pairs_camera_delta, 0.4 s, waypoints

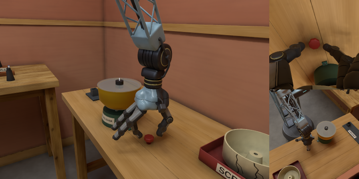R 54 154 669, -3 94 34, -98 4 -19, 51, tips 0 -39 176, 30 125 157, 0 36 178, -30 124 157. Camera 420, 3 -94 -34

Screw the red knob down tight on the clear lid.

position x=-1 y=+17 z=+7 rotation rx=+0.0 ry=+0.0 rz=-0.1 grip=-35 thumb thumb_x=+0 thumb_y=+10 thumb_z=-1 index index_x=+0 index_y=-1 index_z=+0 middle middle_x=+0 middle_y=-11 middle_z=-1 ring ring_x=+0 ring_y=-1 ring_z=+0
